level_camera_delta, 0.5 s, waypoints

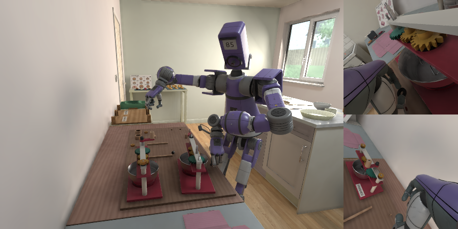R -100 268 1039, 0 100 0, -75 0 -66, 19, tips 17 23 106, 17 70 108, 6 44 74, -10 40 66. L 207 499 823, 0 100 0, 9 0 100, 8, tips 18 -31 106, 18 -62 108, 6 -44 65, -10 -42 58. Base. Camera 542, 0 28 96, 100 0 0

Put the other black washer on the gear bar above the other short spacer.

R500500500500500500501t500500500i500500500m500500500r500500499 L476408460500515500492t500497498i501503498m500500500r500501501 B500500500
